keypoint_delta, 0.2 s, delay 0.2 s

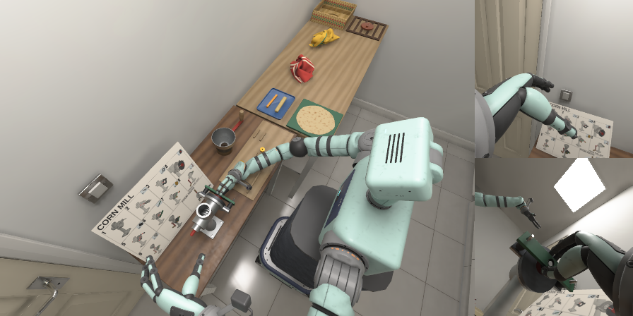R -68 811 312, -55 1 -83, 0 -100 -2, 20, tips 12 21 104, 17 54 106, 3 54 105. L -121 467 44, -20 50 84, 97 22 10, 81, tips 13 10 103, 18 -89 104, 3 -89 105. Base. Camera 982, 0 86 51, 100 0 0

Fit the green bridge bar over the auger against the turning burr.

R500500499499495501499504501t500500500i501500500m500500501 L500500500 B500500500
